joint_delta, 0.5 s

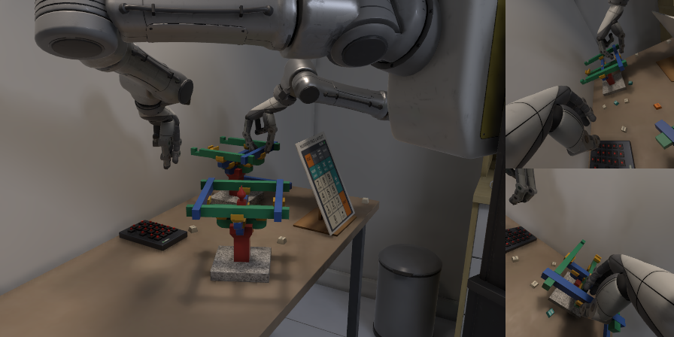R joints 51 20 -55 99 30 -77 44, 650 62 954, -1 1 -100, 86 51 0, 25, tips 15 30 135, 25 71 136, 7 71 135, -11 45 64. L joints 50 87 -72 122 64 -32 25, 575 355 979, 0 0 -100, -82 57 0, 25, tips 15 -30 134, 25 -71 135, 7 -71 135, -11 -43 71. Torso joints 792. Base. Camera -464 739 1288, 83 -48 -29, -51 -86 0

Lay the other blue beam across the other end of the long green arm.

R514503512513515479501501t500500500i500500499m500501500r500499506 L500500500500500500500501t500500500m500500500r500500499 B500500500
